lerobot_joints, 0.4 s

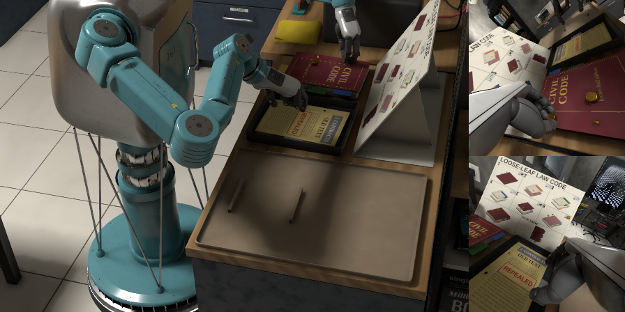R joints 76 31 -82 131 31 -89 104, 436 -21 103, 2 33 -94, 100 -6 0, 37, tips 15 11 124, 15 82 126, 6 43 74. L joints 81 69 -86 94 105 -46 -39, 514 326 47, -1 0 -100, -60 80 1, 10, tips 15 -35 123, 24 -61 125, 6 -60 124. Torso joints 255. Base. Camera 806 -1446 1143, -27 73 -63, 95 30 -5
{"right_j1.pos": 75.5, "right_j2.pos": 30.8, "right_j3.pos": -82.0, "right_j4.pos": 130.6, "right_j5.pos": 31.1, "right_j6.pos": -88.6, "right_j7.pos": 103.5, "right_grip.pos": 38, "right_thumb_x.pos": 15.4, "right_thumb_y.pos": 11.1, "right_thumb_z.pos": 124.4, "right_index_x.pos": 15.4, "right_index_y.pos": 82.1, "right_index_z.pos": 125.6, "right_middle_x.pos": 6.4, "right_middle_y.pos": 43.5, "right_middle_z.pos": 74.1, "left_j1.pos": 80.7, "left_j2.pos": 68.8, "left_j3.pos": -86.0, "left_j4.pos": 94.0, "left_j5.pos": 105.0, "left_j6.pos": -45.6, "left_j7.pos": -38.7, "left_grip.pos": 11, "left_thumb_x.pos": 14.7, "left_thumb_y.pos": -35.3, "left_thumb_z.pos": 123.3, "left_index_x.pos": 23.8, "left_index_y.pos": -61.0, "left_index_z.pos": 124.6, "left_middle_x.pos": 5.9, "left_middle_y.pos": -60.3, "left_middle_z.pos": 124.4, "t1.pos": 255.3, "forward.pos": 0.0, "left.pos": 0.0, "turn_left.pos": 0.0}

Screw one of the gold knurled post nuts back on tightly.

{"right_j1.pos": 75.5, "right_j2.pos": 30.8, "right_j3.pos": -82.0, "right_j4.pos": 130.6, "right_j5.pos": 31.1, "right_j6.pos": -88.6, "right_j7.pos": 103.5, "right_grip.pos": 38, "right_thumb_x.pos": 15.9, "right_thumb_y.pos": 11.0, "right_thumb_z.pos": 124.4, "right_index_x.pos": 15.5, "right_index_y.pos": 82.6, "right_index_z.pos": 125.9, "right_middle_x.pos": 6.3, "right_middle_y.pos": 43.6, "right_middle_z.pos": 73.8, "left_j1.pos": 79.9, "left_j2.pos": 67.2, "left_j3.pos": -84.5, "left_j4.pos": 91.0, "left_j5.pos": 109.2, "left_j6.pos": -49.2, "left_j7.pos": -47.9, "left_grip.pos": 0, "left_thumb_x.pos": 16.2, "left_thumb_y.pos": -46.6, "left_thumb_z.pos": 119.9, "left_index_x.pos": 22.9, "left_index_y.pos": -55.9, "left_index_z.pos": 123.0, "left_middle_x.pos": 6.4, "left_middle_y.pos": -55.0, "left_middle_z.pos": 122.5, "t1.pos": 255.3, "forward.pos": -0.1, "left.pos": 0.1, "turn_left.pos": 0.0}
